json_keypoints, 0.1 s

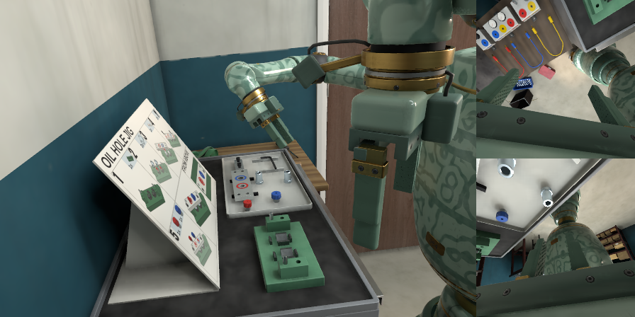R 414 -270 1083, -48 38 -79, -61 -79 0, 31. L 418 267 1204, 1 0 -100, -69 -72 -1, 110. Base. Camera 577 545 1388, -4 -92 -39, -99 8 -9
{"right": {"points": [471.7, -315.0, 1177.9, 429.4, -249.5, 1083.0, 397.8, -290.1, 1083.1]}, "left": {"points": [416.7, 267.2, 1324.3, 373.1, 220.0, 1203.9, 463.3, 313.7, 1204.7]}, "base": [0.0, 0.0, 0.000]}

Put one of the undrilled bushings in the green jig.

{"right": {"points": [483.5, -335.6, 1136.9, 440.9, -261.5, 1048.7, 405.9, -299.2, 1049.0]}, "left": {"points": [416.4, 272.1, 1323.8, 371.2, 226.0, 1203.6, 463.8, 317.2, 1204.1]}, "base": [-0.1, 0.0, 0.000]}
